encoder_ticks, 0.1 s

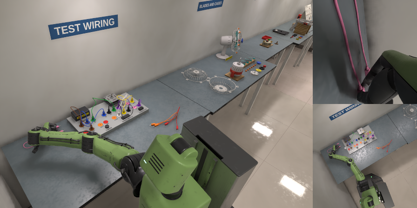R joints 19 66 52 -90 26, 244 -790 13, -76 -15 -63, 19 -98 0, 0, tips 15 34 124, 16 55 125, 6 44 66, -10 41 58. Torso joints 483. Base. Camera 327 235 957, -49 -63 -61, -82 56 9
2259,2794,2635,1021,2345,0,15,34,124,16,55,125,6,44,66,-10,41,58,483,0,0,2048

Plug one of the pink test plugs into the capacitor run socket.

2259,2794,2635,1021,2345,0,19,61,112,21,29,112,6,44,63,-10,41,57,483,0,0,2048
